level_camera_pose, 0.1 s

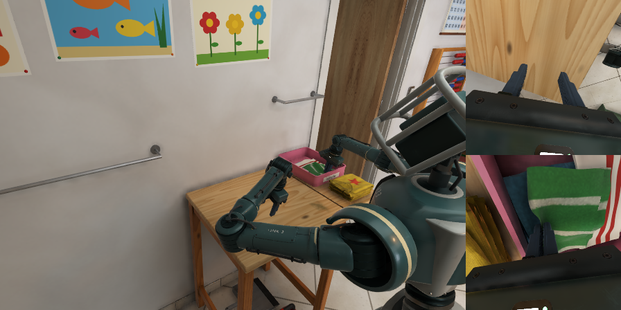R 539 712 1297, -11 98 18, -52 -21 83, 4. L 144 625 840, -13 97 22, 51 26 -82, 56. Base. Camera 762, 0 43 90, 100 -1 0
R635678574489598518448479583004 L536656460487597522551526418056 B500500500

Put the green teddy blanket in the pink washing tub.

R635678574489598518448479583005
